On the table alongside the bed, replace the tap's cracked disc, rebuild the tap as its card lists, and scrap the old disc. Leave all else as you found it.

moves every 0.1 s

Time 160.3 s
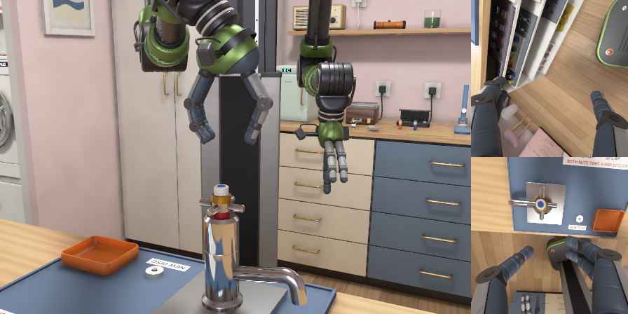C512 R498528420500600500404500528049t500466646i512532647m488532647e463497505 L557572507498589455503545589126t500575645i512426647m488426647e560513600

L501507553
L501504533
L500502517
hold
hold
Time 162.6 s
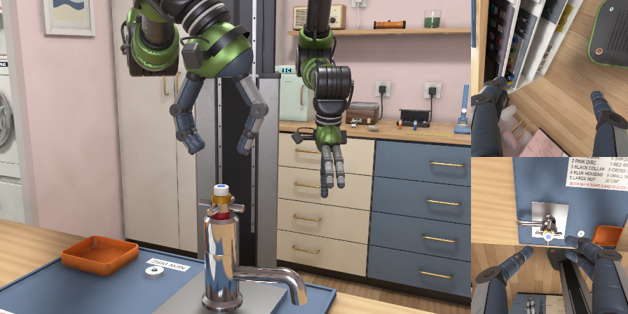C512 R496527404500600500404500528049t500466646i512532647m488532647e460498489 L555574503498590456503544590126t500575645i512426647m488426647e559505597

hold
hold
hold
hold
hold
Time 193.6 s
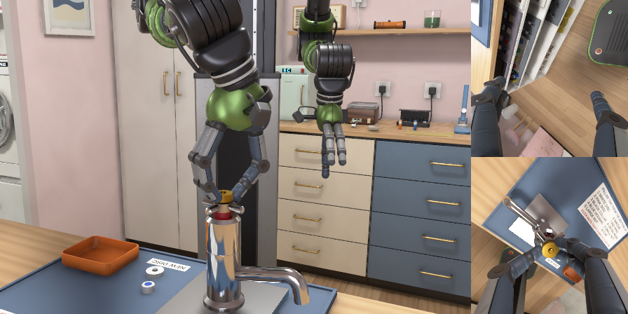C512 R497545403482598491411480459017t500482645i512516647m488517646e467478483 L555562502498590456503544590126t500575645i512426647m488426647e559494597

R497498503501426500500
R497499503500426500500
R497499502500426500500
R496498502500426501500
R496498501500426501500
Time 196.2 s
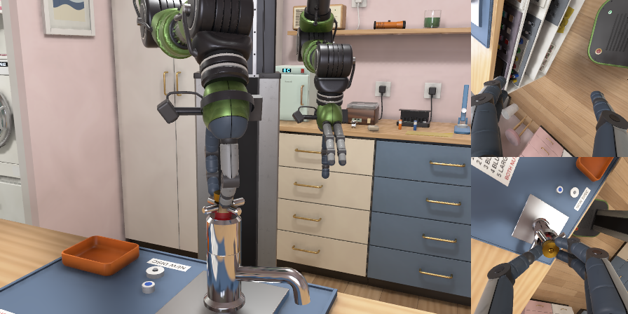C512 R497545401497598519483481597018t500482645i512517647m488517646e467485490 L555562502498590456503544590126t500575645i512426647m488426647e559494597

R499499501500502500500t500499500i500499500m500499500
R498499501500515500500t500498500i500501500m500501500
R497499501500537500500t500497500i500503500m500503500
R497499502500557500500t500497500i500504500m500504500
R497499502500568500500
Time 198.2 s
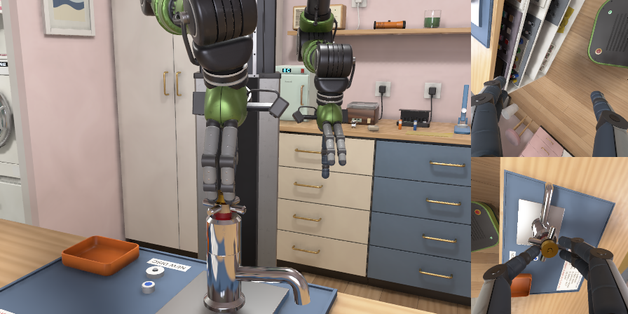C512 R497545403497598480485480403029t500476645i512522647m488523647e470470477 L555562502498590456503544590126t500575645i512426647m488426647e559494597

R501499501500573499500
R501499500500574499500
R501499500500574499500
R501499500501571497500
R500499500502566494500
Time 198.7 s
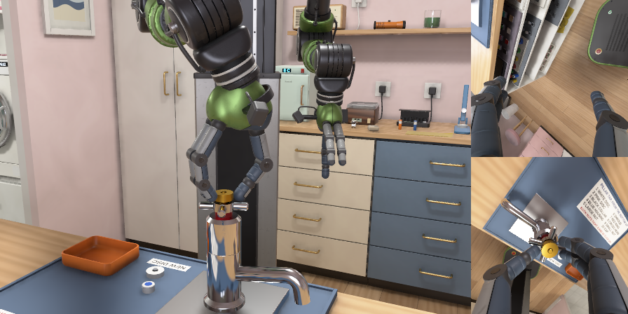C512 R497545402482598495405481473029t500476645i512522647m488523647e467477482 L555562502498590456503544590126t500575645i512426647m488426647e559494597

R499499500501561490500
R497498500499558489500
R497498500497558489500
R497498501495557490500
R498499501495558492500
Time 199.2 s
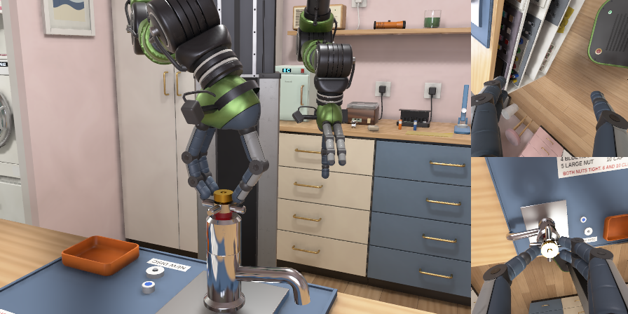C512 R497544402496600502416496554029t500477645i512522647m488523647e462488492 L555562502498590456503544590126t500575645i512426647m488426647e559494597

R499499502496557495500
R500499501497547497500
R501499501498530499500
hold
R500499501
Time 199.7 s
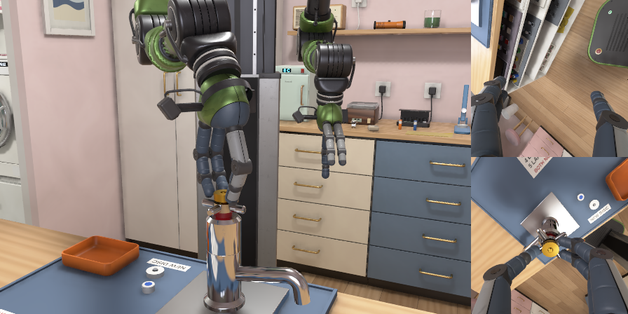C512 R497544402500600499453501588029t500477645i512522647m488523647e462493500 L555562502498590456503544590126t500575645i512426647m488426647e559494597

hold
hold
R500499501500499500500t500503501i500495500m500495500
R500499501500498500500t500504501i500494500
R500499501500497500500t500505500m500495500
R499500501500496500500t500506500i500494500m500494500
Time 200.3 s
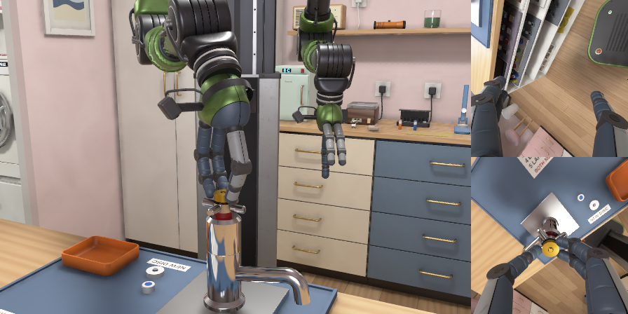C512 R497544402500600500452500588021t500480646i512518647m488519647e462493500 L555562502498590456503544590126t500575645i512426647m488426647e559494597

R499500501500496500500t500506500i500499500m500499500
R499500501500492500500t500503499i500497499m500497499
R499500502501474500500t500506497i500495498m500495498
R499500502501452500500t500509496i500492497m500492497
R500499502500435500500
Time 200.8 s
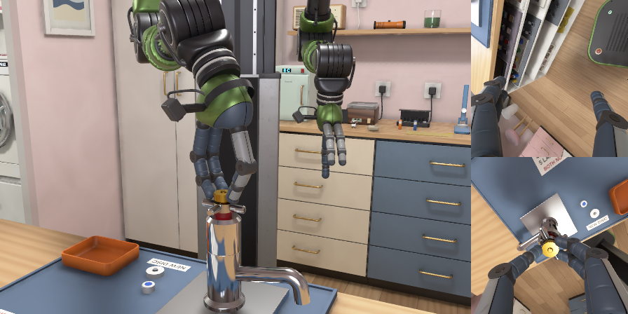C512 R497544402500600500438500578018t500481646i512517647m488517647e461492498 L555562502498590456503544590126t500575645i512426647m488426647e559494597

R500499502500427499500
R500499502500425499500
R499498502500425499500
R499498502500429499500
R499498502501434499500
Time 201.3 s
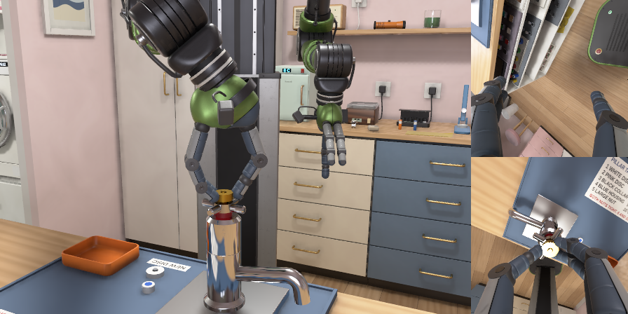C512 R497544402499600499402499478017t500482645i512516647m488516646e462479483 L555562502498590456503544590126t500575645i512426647m488426647e559494597

R499497502501448499500
R499495503501468499500
R499494503
Rt500508497i500494498m500495498
R499496502500499500500
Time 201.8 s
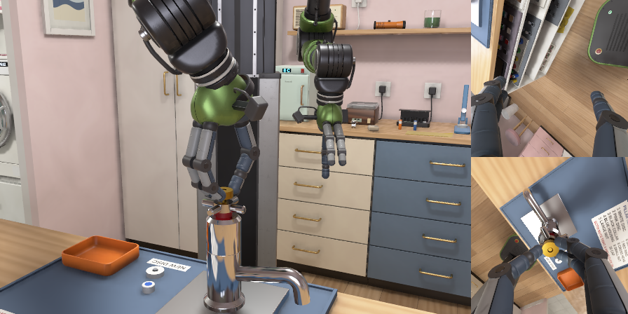C512 R497543402500600500423500436018t500482645i512516647m488517646e464467473 L555562502498590456503544590126t500575645i512426647m488426647e559494597

R499498502
hold
hold
R499487501
R497477501500501500500
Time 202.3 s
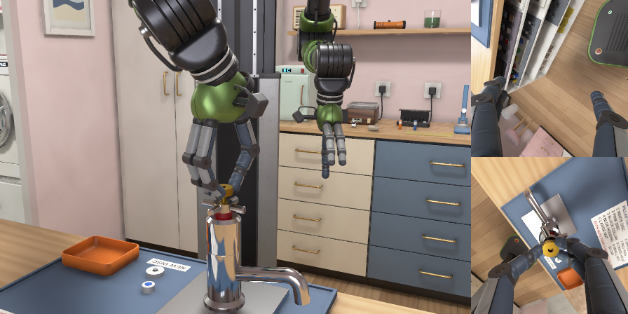C512 R497541402500600500423500436018t500482645i512516647m488517646e464467473 L555562502498590456503544590126t500575645i512426647m488426647e559494597

R490473499500509500500t500508497i500493498m500493498
R481480497500519500500
R470496494500531500500t500509497
R463511492500540500500i500492497
R463523492500545500500
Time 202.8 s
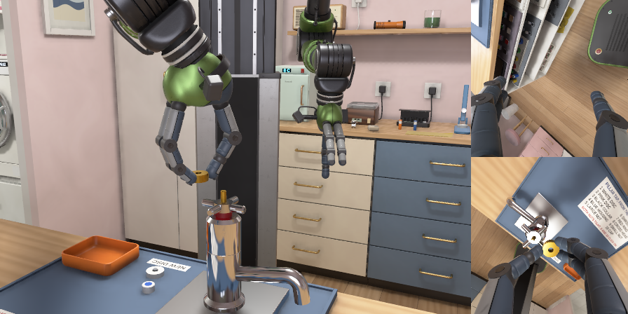C512 R487538400500600500406500467017t500482645i512516647m488517646e458475479 L555562502498590456503544590126t500575645i512426647m488426647e559494597

R468529493500548500500
R473534494500549500500
R476538495500549500500
R477542495499549500500
R477544495499548500500
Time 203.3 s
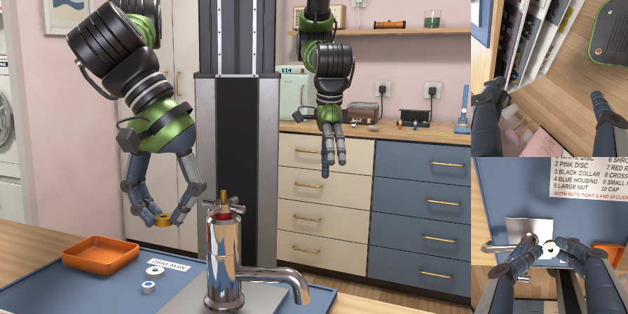C512 R476553397500600501407500536017t500482645i512516647m488517646e452485487 L555562502498590456503544590126t500575645i512426647m488426647e559494597

R477545495499548500500
R478545495499548501500
R479544495499547501500
R480540496499543501500
R484533497499535500500
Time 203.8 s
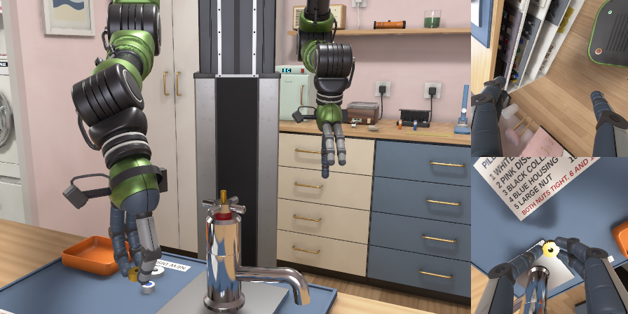C512 R467572395501600501449499586017t500482645i512516647m488517646e451489491 L555562502498590456503544590126t500575645i512426647m488426647e559494597

R488524498499526501500
R494514498499516501500
hold
R499501501
hold
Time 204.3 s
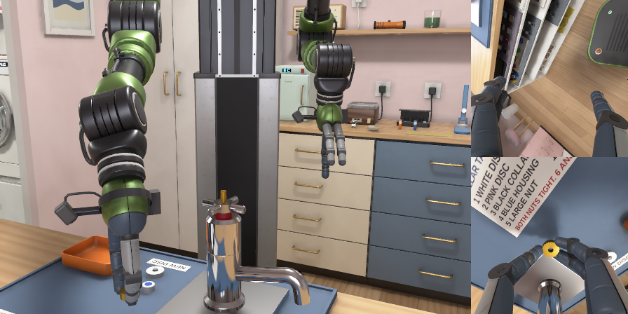C512 R465577394500600500466500594017t500482645i512516647m488517646e452487490 L555562502498590456503544590126t500575645i512426647m488426647e559494597

hold
hold
R500501501 L500502501
R500508501e500508499 L500509501e500509499
R500517501e500517499 L500517501e500518499
R500524501e500526500 L500524501e500526499
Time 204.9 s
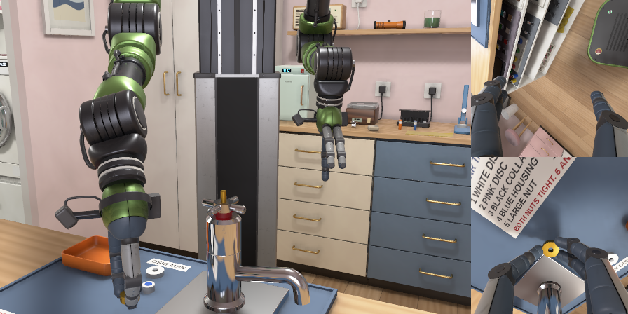C512 R465578394500600500466500594017t500482645i512516647m488517646e452489490 L555564502498590456503544590126t500575645i512426647m488426647e559496597

R500523501e500526500 L500523501e500526499
R500517501e500519500 L500518501e500520499
hold
hold
hold
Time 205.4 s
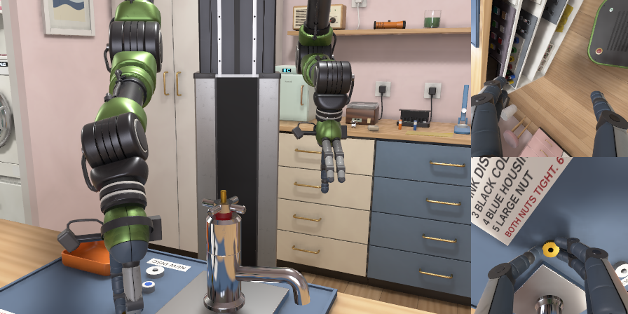C512 R465586394500600500466500594017t500482645i512516647m488517646e452497490 L555571502498590456503544590126t500575645i512426647m488426647e559503597

hold
R500499501500501500500t500504499i500495499m500496499
R500499501500502500500t500501500i500499500m500499500
R500499501500503500500t500499500i500501500m500501500
R500499501500504500500t500498500i500503500m500503500
R500498501500504500500t500497500i500504500m500504500
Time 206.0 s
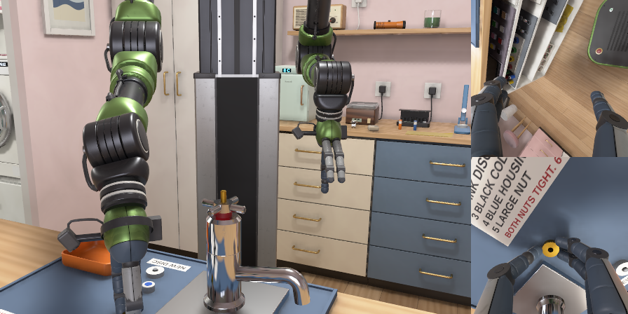C512 R465586394500600500469500595021t500480646i512518647m488519647e452497490 L555571502498590456503544590126t500575645i512426647m488426647e559503597

R500495501t500494500i500508500m500506500
R499490501499502500500
R499485501i500504500
R500482501
R500482502t500499500
